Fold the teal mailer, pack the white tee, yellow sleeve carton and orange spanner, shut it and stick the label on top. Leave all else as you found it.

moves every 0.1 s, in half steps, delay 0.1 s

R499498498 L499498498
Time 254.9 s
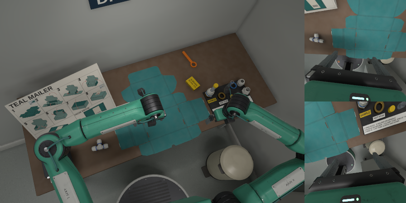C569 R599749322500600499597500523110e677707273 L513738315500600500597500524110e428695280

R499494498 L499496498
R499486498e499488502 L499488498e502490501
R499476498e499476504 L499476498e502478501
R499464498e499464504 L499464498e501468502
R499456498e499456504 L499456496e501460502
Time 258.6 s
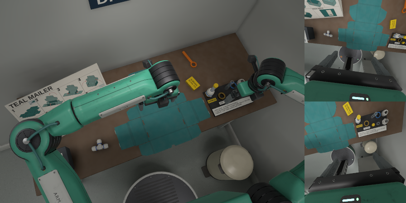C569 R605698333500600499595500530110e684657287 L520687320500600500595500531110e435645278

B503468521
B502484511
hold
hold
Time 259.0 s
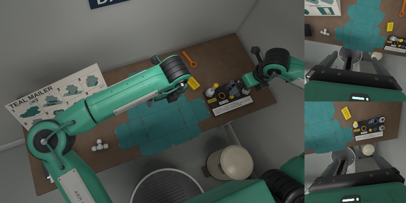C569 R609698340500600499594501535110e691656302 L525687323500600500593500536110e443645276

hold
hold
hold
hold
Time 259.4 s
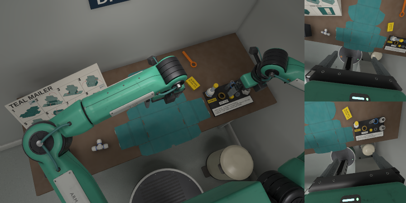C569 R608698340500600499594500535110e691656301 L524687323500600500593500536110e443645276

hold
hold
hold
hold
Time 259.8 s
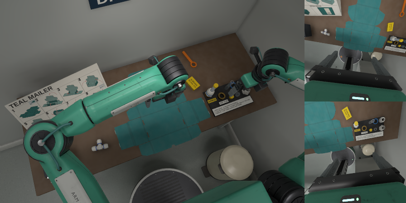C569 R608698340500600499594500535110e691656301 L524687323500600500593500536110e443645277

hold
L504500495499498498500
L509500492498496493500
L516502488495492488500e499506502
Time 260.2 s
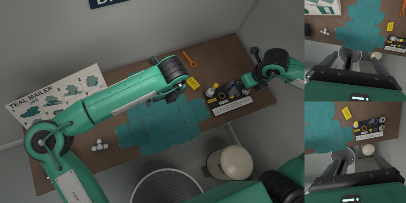C569 R609698340500600499594500535110e691656301 L525687322501600500593499537110e443645277

L526504483491488483500e498502499
L538504478486482477500e498508501
L547500475483478472500e496510501
L554496473478472468500e494512500
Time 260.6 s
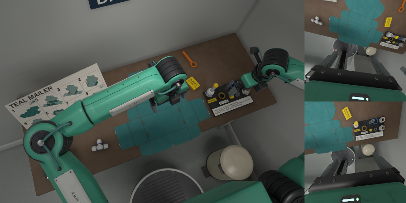C569 R609698340500600499594500535110e691656301 L533688319518598492587488548110e442646277

L559490470473468465500e492516500
L566482468466462460500e493520502
L572472470460458459500e490518499
L575460473453452456500e490520499
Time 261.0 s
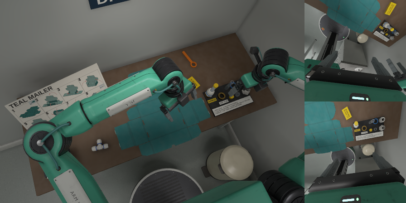C569 R609698340500600499594500535110e691656301 L544686314543588480570481569110e441648276

L573448479444448456500e488524498
L571436488434444455500e486526498
L564426503426440454500e488526498
L554418521416438453500e488528498
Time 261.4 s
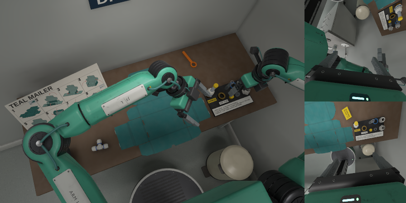C569 R609698340500600499594500535110e691656301 L560675311576559472534500594110e439652276

L542414540407436455500e488530498
L528416559398438456500e488530498
L512424577390438456500e488532498
L494438596382440455500e485532495
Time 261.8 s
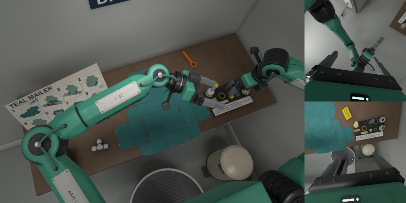C569 R609698340500600499594500535110e691657301 L568658320598516487502558581110e437656275

L474460611376442456500e487532496
L459488621372444454500e489532496
L446516622370446454500
L435548616366446453500
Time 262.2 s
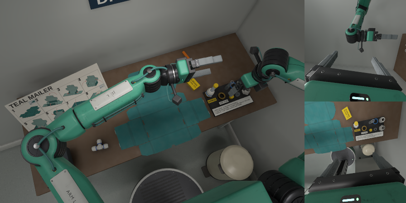C569 R609698340500600499594500535110e691656301 L562652344596490527509599506110e434662274

L429576604367446455500
L430594585380446463500
L436592560399446475500
L441586536414448486500
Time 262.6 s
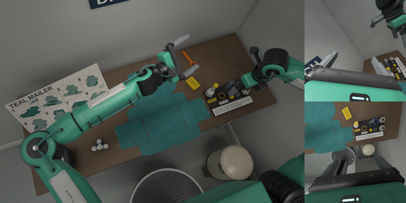C569 R608698340500600499594500535110e691656301 L548668365576507565547563438110e432667273

L442584518423450493500
L441584503428450495500
L435588486430448495500
L427598471427446492500
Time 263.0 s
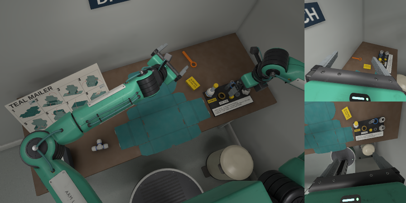C569 R609698340500600499594500535110e691656301 L536686368552542575574522436110e432666273

L419604458425442492500
L416604445425442492500
L420596434428444495500
L427584425435446499500
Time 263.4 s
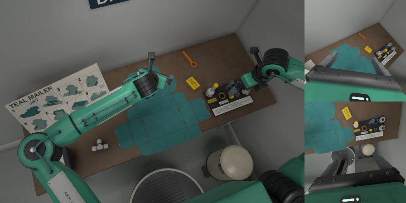C569 R609698340500600499594500535110e691656301 L520708359527576559594490469110e430667272

L436570422441450503500
L443556420446456504500
L450544424453462504500
L457532430458466506500e495516496
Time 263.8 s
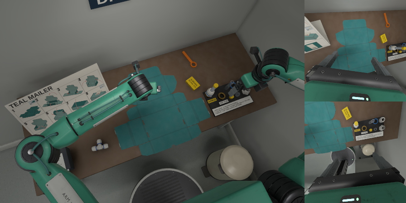C569 R609698340500600499594500535110e691656301 L507721344511595529599486508110e428668270

L462524438464472508500
L470516447470476508500
L476510455477482506500
L483506466482486505500
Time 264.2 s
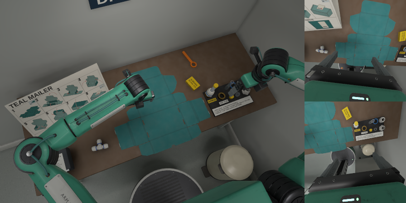C569 R608698340500600499594500535110e691656301 L500726332502600507595496530110e427670269

L487504475488492505500
L493502488495496503500
hold
hold
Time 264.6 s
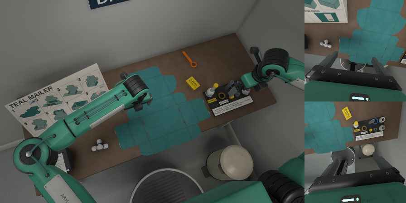C569 R609698340500600499594500535110e691656301 L498727328500600500594500535110e426670268

L499498498
hold
hold
L497496495
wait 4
R495500494499502502500
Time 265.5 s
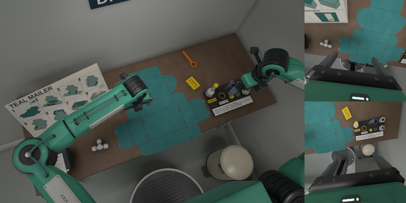C569 R609698340500600499594500535110e691656301 L498727328500600500594500535110e426670268

R486502490496504505500
R476506484491508510500
R464508481487512515500
R454510473482518518500
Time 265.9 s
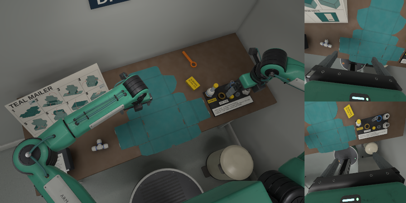C569 R605699338495600495595506531110e691657302 L498727328500600500594500535110e426670268

R443510466477522522500
R435506461472528525500
R425502458465532527500e490498514
R417496456458538529500e485496516
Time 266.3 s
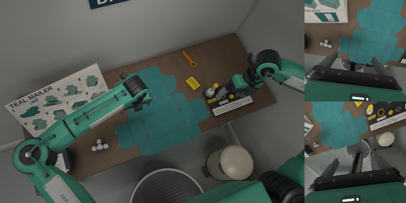C569 R593701332477595480596525511110e690658304 L498727328500600500594500535110e426670268

R412490454449546528500
R407482457442552526500
R403472462434558524500
R401462474425562521500
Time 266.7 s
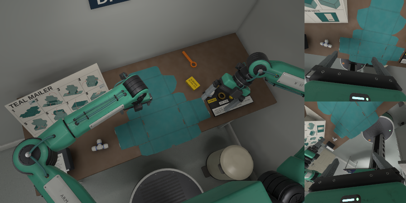C569 R575699323450577460586539467110e687658307 L498727328500600500594500535110e426670268

R402458487415568518500e481508521
R404456506405572515500e481510521
R410458527397574508500e480518523
R416466550388574503500e480522525
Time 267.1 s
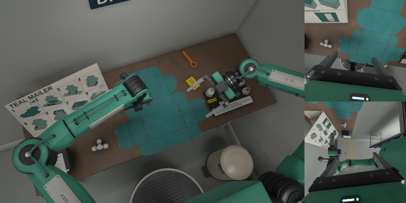C569 R555691323421542455553508415110e684660311 L498727328500600500594500535110e426670268

R426478571380576501500e480520523
R436498593373578497500
R450520610368580493500
R463542622368582493500
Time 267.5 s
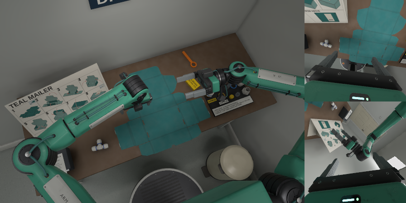C569 R541689339403513481505433426110e680664316 L498727328500600500594500535110e426670268

R478558625370582494500
R496570622376582494500
R510576612387580495500
R523578597395580495500
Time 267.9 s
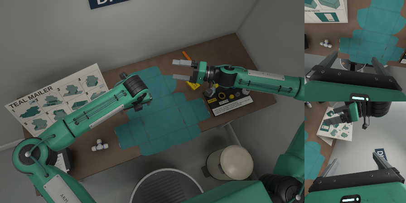C569 R537701365406521525482403513110e675668320 L498727328500600500594500535110e426670268

R532578579401580497500
R540574560407578497500e473506519
R546572541414576495500e473500519
R547566523423574493500
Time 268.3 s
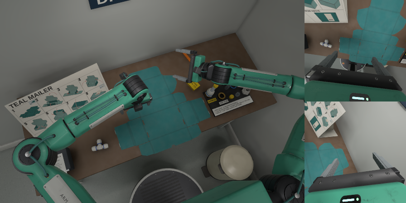C569 R545718380428550548507437577110e670672324 L498727328500600500594500535110e426670268

R549566504425572492500
R548560487431568492500
R547552475436566489500e476510516
R545544463441560486500e476512516
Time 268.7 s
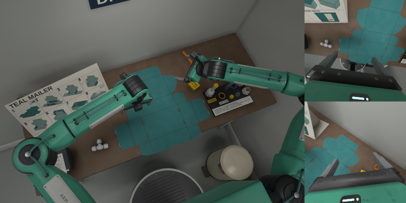C569 R555731381456578544548479585110e666672327 L498727328500600500594500535110e426670268

R543536457448556484500e476510516
R539526453455550484500e477508514
R536518452459546483500e479508513
R531512455464540483500e482504511
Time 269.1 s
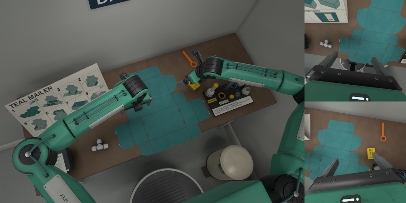C569 R564738372479595525577500563110e662674329 L498727328500600500594500535110e426670268

R528508456470534482500e480504511
R522502461474528484500e483508509
R519500466479522487500
R515500473485516489500
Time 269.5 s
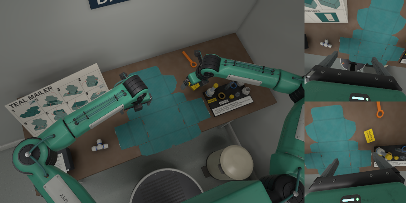C569 R569740364495600507590502543110e660675330 L498727328500600500594500535110e426670268

R510498480488512492500
R507496485492508493500
R502496492497504497500
hold
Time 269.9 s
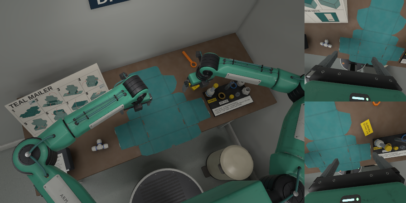C569 R571740361500600500594500535110e658675331 L498727328500600500594500535110e426670268

hold
hold
hold
R499496496
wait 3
R491534501499500502486 L497548510501500498486
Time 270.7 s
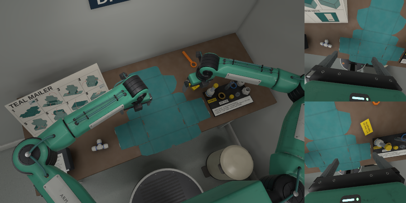C569 R571740361500600500594500535110e658675331 L498727328500600500594500535110e426670268

R481572507499500502473 L494596521501500498473
R476594509499500502500 L490626526499500498500
R476592511499500504485 L489622530501500496489
R478588510 L490620526e517566507
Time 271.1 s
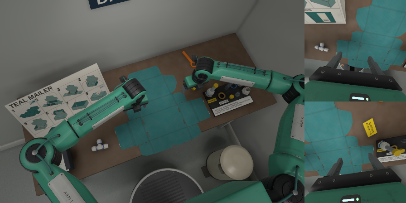C569 R568752362499600499594501535083e655681332 L497743332501600500594499535083e427679269

R479588508501502504500 L492618525503500497500e520562508
R481588507 L493620523e523562507
R486584504499500502500 L494614519e527560508
R491554501 L497572510502500499500
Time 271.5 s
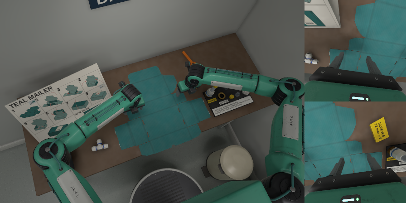C569 R564773365497600499594504535072e648692334 L495772338504600500594496535072e432695271

L498526501
R499498498501500502500
hold
hold
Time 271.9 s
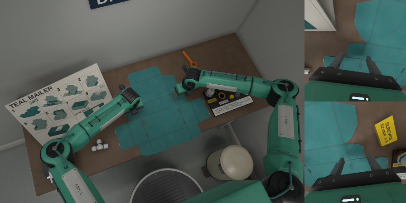C569 R563778365496600498594504535072e647694334 L495778339504600501594496535072e433697271

hold
hold
L501498498
L502498499
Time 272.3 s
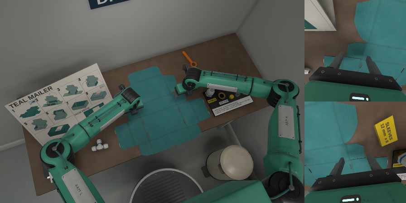C569 R563778365496600498594505535072e647694334 L495778339504600501594496535072e433697271

hold
hold
L499498498
hold
R502516499 L499514498
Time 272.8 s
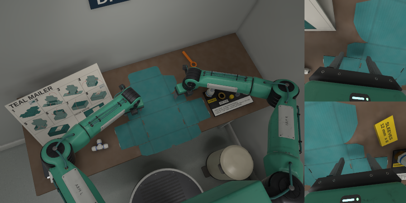C569 R563778365496600498594505535072e647694334 L495778339504600501594496535072e433697271

R507550498e487520500 L499544498
R507566496 L497558495
R503550497 L497548497
R501526496 L499526498
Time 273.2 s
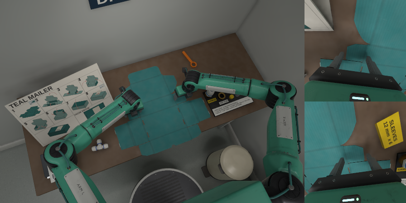C569 R564786365496600498594505535072e646697333 L495785339504600501594496535072e434701271

R499508498 L499510496
hold
hold
R487504494 L512506502
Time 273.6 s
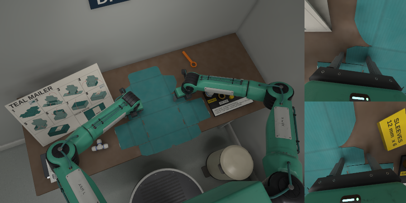C569 R564789365496600499594504535072e645698333 L495788339504600502594496535072e435703271

R476504489 L524506505
R474500488499500502500 L524502505
R482494490 L514496502
R482482490 L512484502
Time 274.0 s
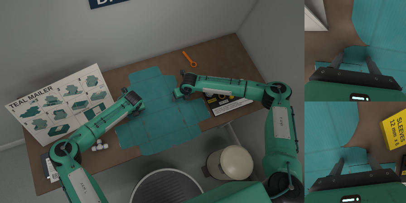C569 R563790364498600499594502535073e643699334 L497788340503600501593497535073e437704272

R480468490 L514470502
R478458489 L520458504e503480509
R477460487 L522460503e503478509
R494484494 L507482498
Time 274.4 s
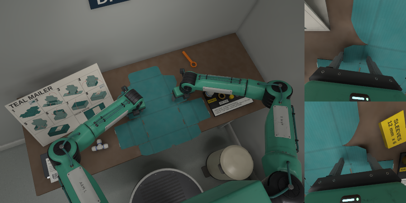C569 R562785364498600499594502535074e644697334 L497784340502600501593498536074e437701273

R514512502 L486512490
R518534503e506512495 L480536490
R510538501 L487538494
R495524496 L504524499501500498500
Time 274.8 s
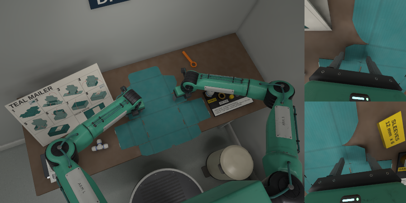C569 R563786364496600499594504535072e645697334 L496785340504600501594496535072e435701272

R485502493499500504500 L516504503501500496500
R480478492498500508500 L520480504502500492500
R482462490496500511500 L517462505505500489500
R474450488495500515500 L527450506507500485500
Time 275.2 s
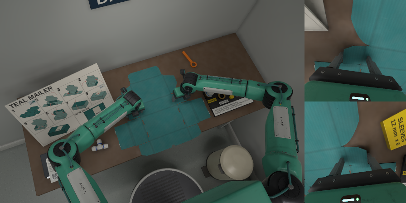C569 R562788364495600498594506535073e645698334 L497787340506600501593494535074e436703272

R467450484495500517496 L533450508507500483495
R462458482495500517500 L539458510505502483500
R463468484493500515485 L538468514505500483486
R467476486495500511500 L536476513504500487500e508498507
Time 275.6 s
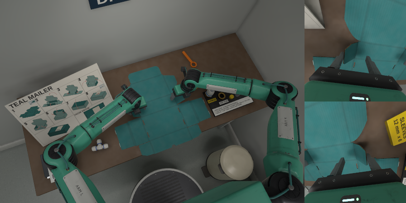C569 R557779362485599495593516534069e648696333 L502778342515599505592484535069e434701271

R469486486497500510484 L531486509505500491484
R471494485497500510500 L527494506505500491500
R474504488496500511485 L525504506505500489485
R474512490495500515500e494516498 L523514507505500485500
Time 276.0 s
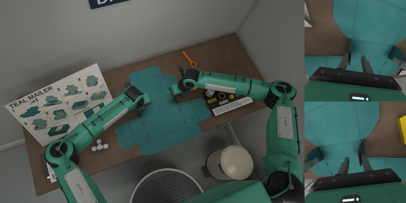C569 R550776360477597492591524533039e646697333 L509775344523597508591476534039e435701272

R474520490495500517500 L522520509507500483500
R474526488492500519500 L525528508508500481500
R474532488492500519500 L527530506508500481500
R478536489496500513500 L524534505504500487500
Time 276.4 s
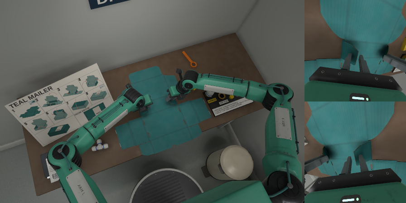C569 R545780358467593488588536532024e646701332 L514779346533593512588464533024e436707270

R484534491498500508500 L516534503502500492500
R491520495 L508522500
R495510496 L501512498
R487508494 L493510496
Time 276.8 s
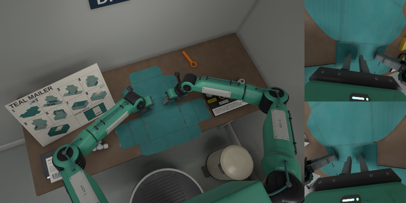C569 R542786357460591485585542531024e645706331 L517785348539591514585458532024e438713269

R480508490 L484510491
R472508487 L476510489
R473508485 L476510489e488496492
R481508488 L484510491e493498496
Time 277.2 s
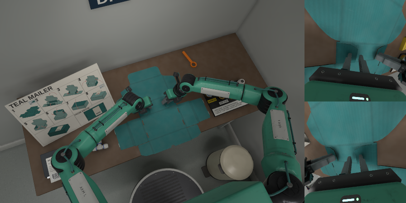C569 R540786356461591486585542531024e643707332 L515785347540591514585458532023e437713268

R488508492
hold
hold
R515474500501500496500e511478504 L484468491495500509503
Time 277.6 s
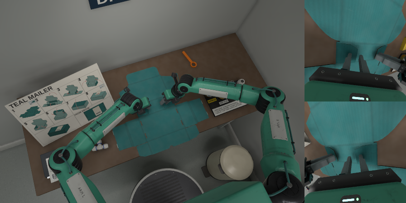C569 R538786355461591486585541531024e641707332 L513785346540591515585458532024e435712267

R535442509504500489506e523454507 L469426484492500519513
R552416516508500481500 L456408472493500523500
R556418507509500478520 L453424450492500525517
R567444491509500478500 L448456425490500524500
